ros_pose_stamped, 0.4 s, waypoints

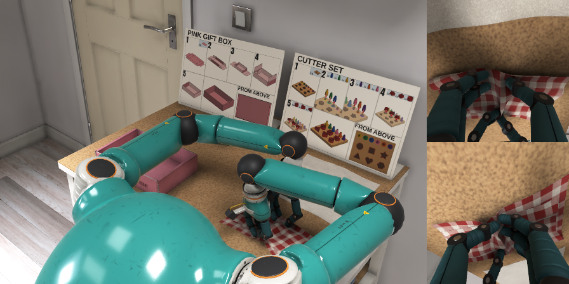R 412 2 16, 19 -2 -98, 40 91 6, 0, tips 0 -5 139, 12 8 142, -12 9 142. L 500 -10 18, -4 1 -100, -19 -98 -1, 26, tips 0 21 146, 12 -23 146, -12 -20 147. Base. Camera -402 -522 897, 65 55 -53, 65 -76 0
right_pose: {position: {x: 0.4117, y: 0.0020, z: 0.0157}, orientation: {x: 0.206, y: 0.974, z: 0.009, w: 0.098}}
right_gripper: {position: 0.0000}
right_thumb: {thumb_x: 0.0000, thumb_y: -0.0053, thumb_z: 0.1386}
right_index: {index_x: 0.0115, index_y: 0.0084, index_z: 0.1418}
right_middle: {middle_x: -0.0115, middle_y: 0.0085, middle_z: 0.1424}
left_pose: {position: {x: 0.5002, y: -0.0103, z: 0.0175}, orientation: {x: -0.995, y: 0.097, z: 0.019, w: 0.005}}
left_gripper: {position: 0.0257}
left_thumb: {thumb_x: 0.0000, thumb_y: 0.0214, thumb_z: 0.1458}
left_index: {index_x: 0.0115, index_y: -0.0232, index_z: 0.1464}
left_middle: {middle_x: -0.0115, middle_y: -0.0196, middle_z: 0.1466}
base: {forward: 0.0000, left: 0.0000, turn_left: 0.000}

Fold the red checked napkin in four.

right_pose: {position: {x: 0.4122, y: 0.0012, z: 0.0123}, orientation: {x: 0.206, y: 0.974, z: 0.010, w: 0.098}}
right_thumb: {thumb_x: 0.0000, thumb_y: -0.0036, thumb_z: 0.1401}
right_index: {index_x: 0.0115, index_y: 0.0043, index_z: 0.1427}
right_middle: {middle_x: -0.0115, middle_y: 0.0037, middle_z: 0.1430}
left_pose: {position: {x: 0.5001, y: -0.0103, z: 0.0141}, orientation: {x: -0.995, y: 0.097, z: 0.021, w: 0.006}}
left_gripper: {position: 0.0115}
left_thumb: {thumb_x: 0.0000, thumb_y: 0.0127, thumb_z: 0.1454}
left_index: {index_x: 0.0115, index_y: -0.0200, index_z: 0.1463}
left_middle: {middle_x: -0.0115, middle_y: -0.0117, middle_z: 0.1467}
base: {forward: -0.0001, left: 0.0002, turn_left: 0.000}
